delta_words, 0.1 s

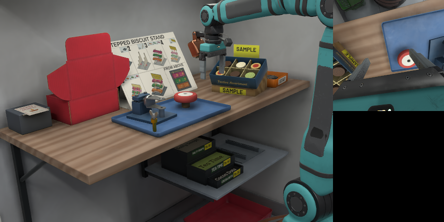R 167 336 1526, -3 100 3, -69 0 -73, 110. Camera 474, -1 30 95, 100 4 0

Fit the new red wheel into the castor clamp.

R left 67 down 17 away 1 tipnear 1 ccw 2 tipright 1
